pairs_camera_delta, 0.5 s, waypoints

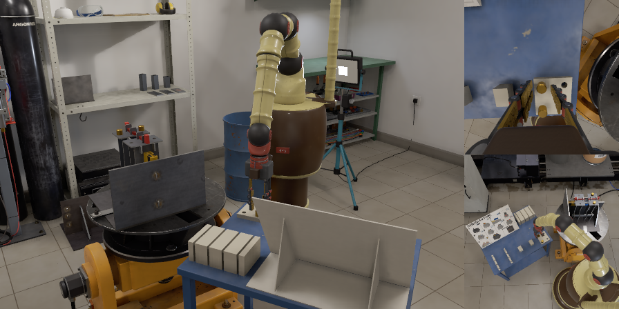R 97 190 1586, 1 94 35, -89 -15 42, 42. Base. Camera 1439, -1 -94 -34

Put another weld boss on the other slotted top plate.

position x=+0 y=+17 z=+6 rotation rx=-0.1 ry=+0.0 rz=+0.1 grip=-40 | base forward=+0 left=+0 turn_left=+0.0
